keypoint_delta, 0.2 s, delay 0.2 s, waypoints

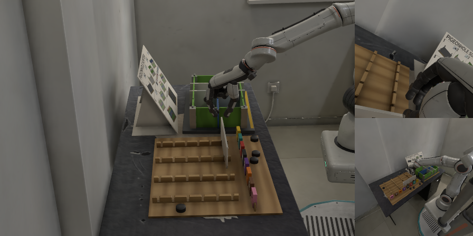R 141 783 1672, -5 100 5, -95 -6 32, 19, tips 22 46 176, 33 87 178, 9 87 178, -14 57 94, -30 56 85. Base. Camera 941, -1 43 90, 100 3 0

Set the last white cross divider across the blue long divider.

R508502433492500501497500480t499499500i500500500m500500500r500500500l500500500 B500501500
